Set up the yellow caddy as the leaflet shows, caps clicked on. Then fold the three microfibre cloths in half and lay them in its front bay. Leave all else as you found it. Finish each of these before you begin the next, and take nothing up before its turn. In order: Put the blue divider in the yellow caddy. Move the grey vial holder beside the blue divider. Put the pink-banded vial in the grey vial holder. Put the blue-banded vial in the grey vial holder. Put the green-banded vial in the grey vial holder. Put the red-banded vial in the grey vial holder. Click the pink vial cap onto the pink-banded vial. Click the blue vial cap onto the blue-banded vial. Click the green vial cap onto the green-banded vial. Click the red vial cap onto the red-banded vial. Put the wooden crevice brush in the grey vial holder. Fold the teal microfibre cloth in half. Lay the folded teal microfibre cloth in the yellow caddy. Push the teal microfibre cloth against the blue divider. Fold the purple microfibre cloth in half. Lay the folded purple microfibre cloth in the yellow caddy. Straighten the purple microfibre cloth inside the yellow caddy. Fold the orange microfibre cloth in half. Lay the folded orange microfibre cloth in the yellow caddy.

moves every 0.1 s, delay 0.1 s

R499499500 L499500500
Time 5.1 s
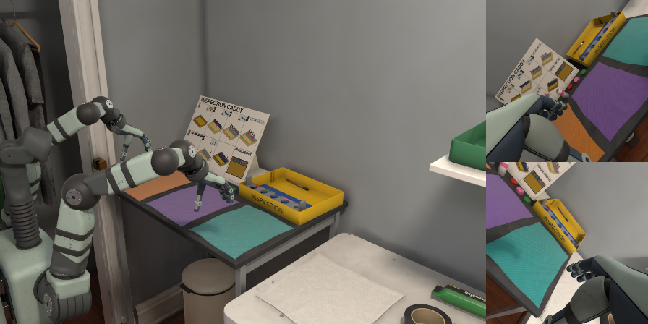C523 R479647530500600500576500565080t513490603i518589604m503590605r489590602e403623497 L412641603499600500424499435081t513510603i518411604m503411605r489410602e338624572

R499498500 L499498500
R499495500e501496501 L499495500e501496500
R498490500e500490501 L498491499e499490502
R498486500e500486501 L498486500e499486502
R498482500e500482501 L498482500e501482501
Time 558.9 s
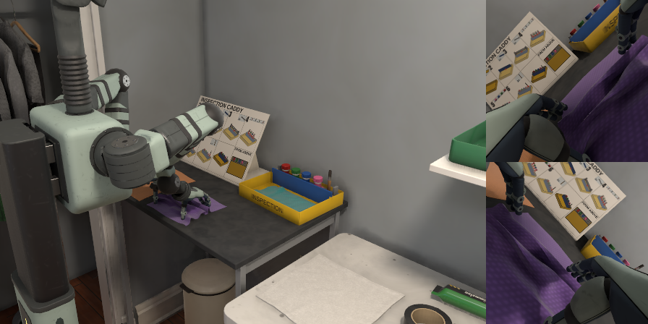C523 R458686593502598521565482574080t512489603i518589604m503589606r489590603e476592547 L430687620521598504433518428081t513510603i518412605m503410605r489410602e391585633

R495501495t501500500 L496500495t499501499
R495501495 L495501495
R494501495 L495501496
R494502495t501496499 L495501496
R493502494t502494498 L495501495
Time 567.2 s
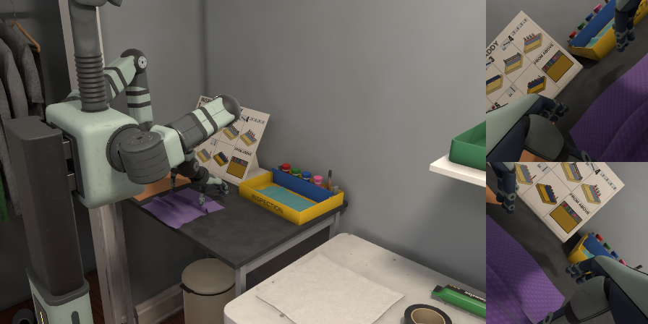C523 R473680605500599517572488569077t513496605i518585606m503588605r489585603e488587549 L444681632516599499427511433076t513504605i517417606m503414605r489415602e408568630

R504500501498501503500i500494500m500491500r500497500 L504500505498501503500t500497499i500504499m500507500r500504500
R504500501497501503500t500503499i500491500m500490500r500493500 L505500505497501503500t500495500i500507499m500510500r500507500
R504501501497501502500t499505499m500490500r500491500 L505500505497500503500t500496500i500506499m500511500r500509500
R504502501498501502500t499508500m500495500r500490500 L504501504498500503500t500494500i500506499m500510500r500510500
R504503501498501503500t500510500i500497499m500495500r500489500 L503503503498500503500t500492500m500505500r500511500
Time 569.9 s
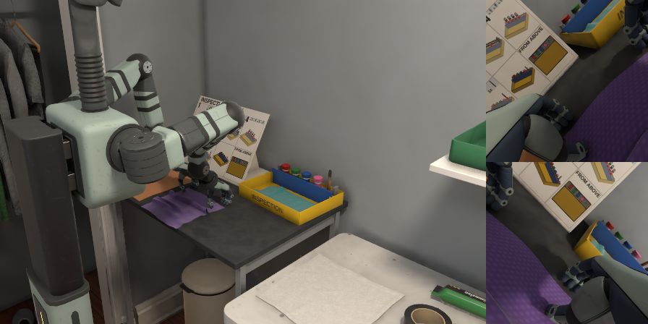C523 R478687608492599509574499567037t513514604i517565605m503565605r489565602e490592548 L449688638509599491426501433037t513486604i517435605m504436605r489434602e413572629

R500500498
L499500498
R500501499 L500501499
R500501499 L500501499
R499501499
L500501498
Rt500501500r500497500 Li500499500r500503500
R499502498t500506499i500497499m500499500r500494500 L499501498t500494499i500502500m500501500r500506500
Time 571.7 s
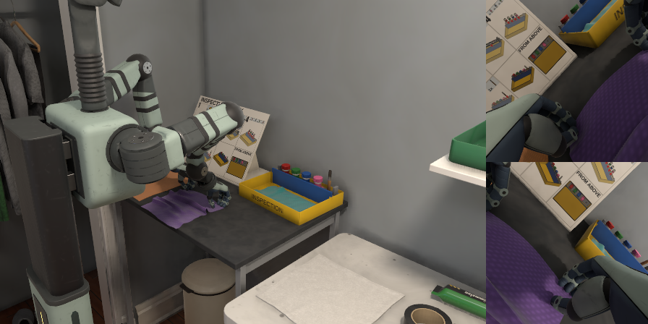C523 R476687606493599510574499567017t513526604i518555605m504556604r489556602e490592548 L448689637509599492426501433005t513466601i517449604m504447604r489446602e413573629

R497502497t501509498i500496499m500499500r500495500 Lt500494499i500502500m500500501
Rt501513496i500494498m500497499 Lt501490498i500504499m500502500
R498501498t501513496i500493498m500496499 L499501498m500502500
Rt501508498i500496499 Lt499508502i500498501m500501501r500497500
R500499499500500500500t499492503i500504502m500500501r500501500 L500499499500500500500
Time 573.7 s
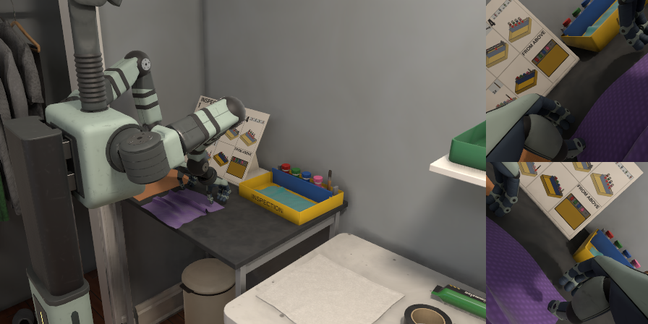C523 R476683608493599511568497573025t512520605i518558605m504558605r489558602e491588547 L448686637509599492426501433025t512479604i517442605m503442605r489441602e412569628

R500499505501492499500t500499500i500501500m500501500r500501500 L505497502502501498500t501501500i500499500m500499500r500499500
R501499505501493499500t500496500i500504500m500504500r500504500 L504497501t501504500i500496500m500496500r500496500
R501500504501493499500t500499500i500501500m500501500r500501500 L504497502501500498500t500501500i500499500m500499500r500499500
R501500504501492499500t500496500i500504500m500504500r500504500 L506498502502500498500t500505500i500496500m500496500r500496500
R501500504501492499500t500499500i500501500m500501500r500501500 L506499502502501498500t500501500i500499500m500499500r500499500
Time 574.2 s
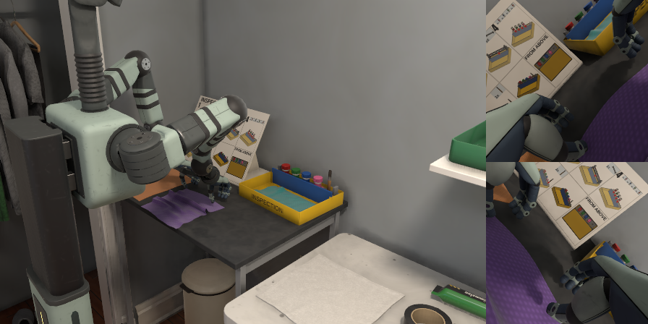C523 R477683611495599511556494582033t512517604i518562605m503562605r489563602e492587546 L451684639512599494425505434033t513483604i517437605m503437605r489437603e412569628

R501499504502492499500t500496500i500504500m500504500r500503500 L506499503t500504500i500496500m500496500r500496500
R501499504502492499500t501499500i500501500m500501500r500501500 L505500503501500499500t500501500i500499500m500499500r500499500
R501499504501492499500t501496500i500504500m500504500r500504500 L505500502502500498500t500505500i500496500m500496500r500496500
R501499505501493499500t500499500i500501500m500501500r500501500 L506500502502501498500t500501500i500499500m500499500r500499500
R501499505501493499500t500496500i500504500m500503500r500504500 L506500503502501498500t500504500i500496500m500496500r500496500
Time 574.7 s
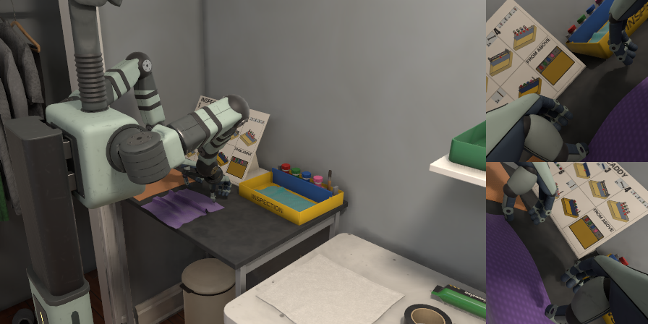C523 R478683614495599513543491590039t513514604i518565605m503566605r489566602e493586544 L454685641515599497425509434040t512487604i518434605m503434606r489434603e413571628

R500500504502492499500t500499500i500501500m500501500r500501500 L505500502t500506500i500494500m500494500r500494500
R500501503502493499500t500496500i500504500m500504500r500504500 L504501501501500499500t500510500i500491500m500491500r500490500
R501502502501494499500t500493500i500506500m500506500r500506500 L502502500t500511500i500490500m500490500r500489500
R500503501t500490500i500509500m500509500r500509500 L501502499t500512500i500489500m500489500r500489499
R500505500t500489500i500511500m500511500r500511500 L500502499t500512500i500490500m500489500r501490499
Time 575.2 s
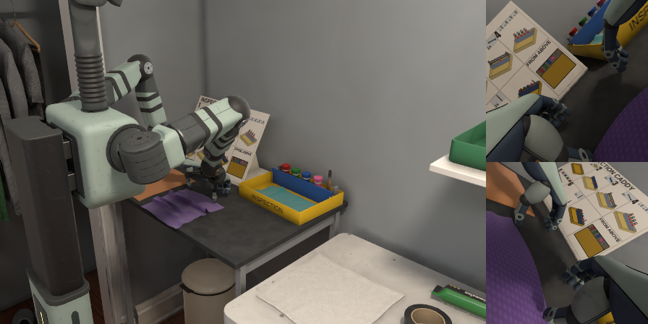C523 R478683617496599515530487594049t513509605i518571605m503571605r489571602e494587544 L457686643517599499425512435060t512497604i518424606m503424606r489423603e413573629

Rt500488500i500511500m500511500r500511500 Lt500510499i500492499m500490500r501490500
R499501499t500489499m500511500r500511500 Li500494499r500493500
Rt500491499i500508499m500509500
Rr500505500
hold
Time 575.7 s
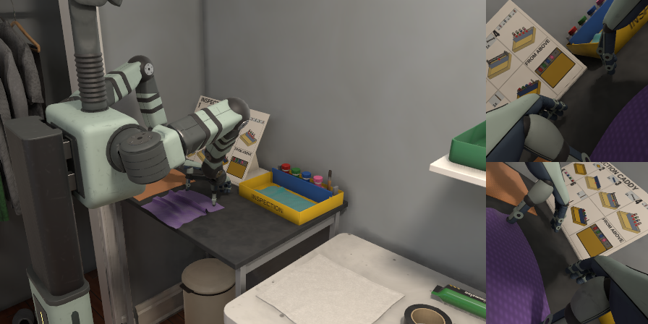C523 R478685618496599514530488595080t512492604i518586605m503587606r489587602e494588544 L457686643517599499425512435081t512510603i518412605m503411606r489410602e414574629

hold
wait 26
L500500499
R500500499
R500501499 L500500499
L500500499
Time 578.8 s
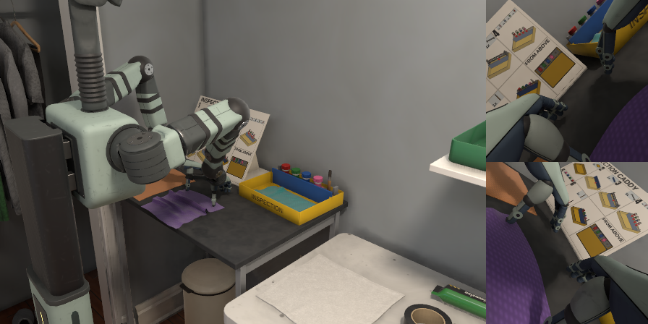C523 R478685618495599514530487595080t512489603i518589604m503589606r489590602e494588544 L457687643517599499425512435081t512510603i518413605m503411606r489410602e414574629

R499500499
R499500499 L500500498
R500501499 L500501498
R501501500 L500501500
R502501501 L502500502
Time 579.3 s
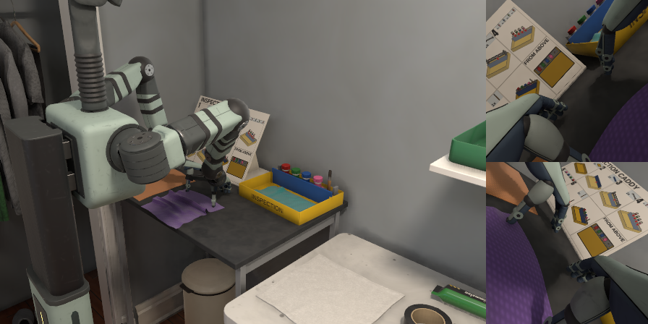C523 R478686618495599515530487595080t512489603i518589604m503589606r489590602e494589545 L457687643517599499425512435081t512510603i518413605m503411606r489410602e414574629

R502500502 L503500503
R502500503 L503500502
R503500503 L503500503
R503500503 L503500503
R503500503t500502501 L503500503
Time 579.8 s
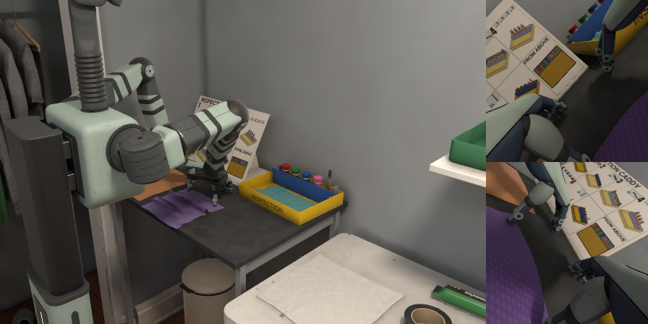C523 R479686620495599514530488595080t513488603i518589604m503589606r489590602e493590545 L459688645517599499425512435081t512511603i518413605m503411606r489410602e414575629

R503500503 L504500503
R502501503 L504500503t500498501
R502501503t500503501 L503499503
R503500503 L503499503t501497501
R503500503t499505502 L503500504t501497501
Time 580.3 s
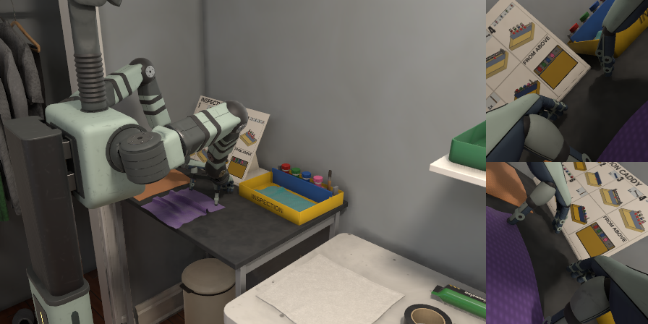C523 R481687622495599514530488595080t513487602i518589604m503589606r489590602e493591546 L461688647517599499425512435081t513511603i518413605m503411606r489410602e415576629

R503500503t499506502 L503500503t500498501
R503499503 L503500503
R503500503t499506502 L503500503
R503500503t499505502 L503499503
R503500503 L503500503
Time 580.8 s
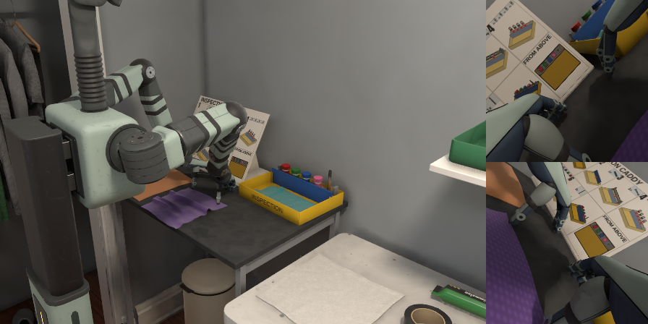C523 R482686624495599514530488595080t513488603i518589604m503589606r489590602e492591546 L462688650517599499425512435081t513510603i518412605m503411606r489410602e415576629

R503500504 L504500503t500501500
hold
L501499500
L500499499
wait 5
Rt499504501
hold
hold
hold
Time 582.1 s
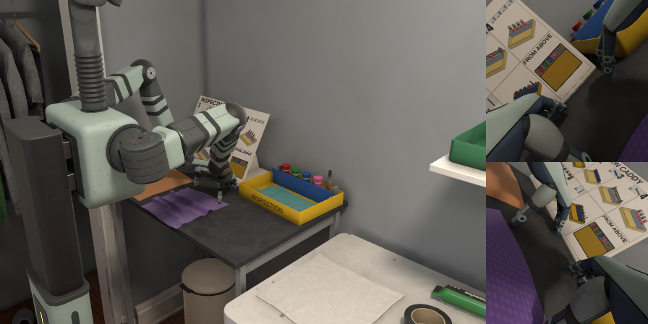C523 R483686626495599514530488595080t513490603i518589604m503589606r489590602e492592547 L463688651517599499425512435081t513511603i518412605m503411606r489410602e415577629

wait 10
Rt499505501
hold
hold
hold
Rt500505501
hold
hold
Rt500503500
hold
hold
hold
hold
hold
hold
L498497498
L496494496
L495495495
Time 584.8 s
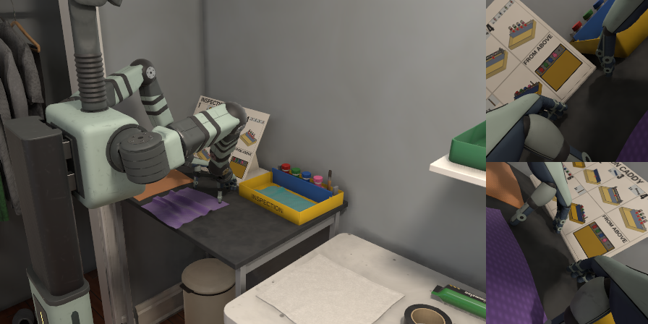C523 R483686626495599514530488595080t513491603i518589604m503589606r489590602e492592547 L463687650517599499425512435081t513511603i518412605m503411606r489410602e415577629

L494497495
L494498495
L494499495
L493500494
L494501494
